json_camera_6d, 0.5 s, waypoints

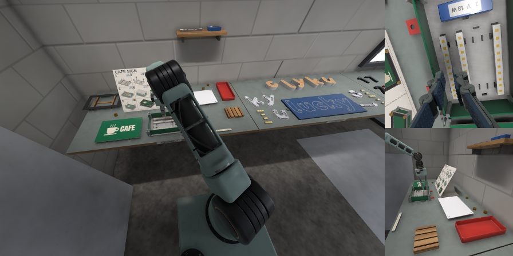R -198 -105 885, -3 53 85, 21 83 -52, 17. Base. Head -8 50. Camera 691, 0 -64 -77
{"arm": {"position": [-0.198, -0.105, 0.885], "rotation": [0.977, -0.161, 0.137, 0.209, 0.830, -0.517], "gripper": 0.017}, "base": [0.000, 0.000, 0.000], "head": [-0.148, 0.880]}

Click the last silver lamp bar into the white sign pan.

{"arm": {"position": [-0.152, -0.104, 0.867], "rotation": [0.842, -0.414, 0.346, 0.536, 0.716, -0.448], "gripper": 0.032}, "base": [0.000, 0.000, 0.000], "head": [-0.133, 0.872]}
